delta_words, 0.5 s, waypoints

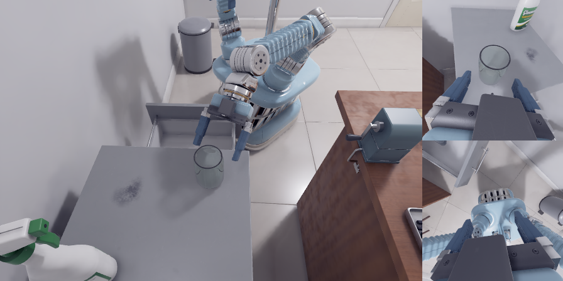R 23 371 923, 0 100 0, -65 0 76, 94. L -6 467 334, -37 59 -71, -89 0 46, 94. Camera 877, -3 79 61, 100 4 0

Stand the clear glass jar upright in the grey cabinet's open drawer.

R right 0 L left 18 down 22 near 41 tipaway 0
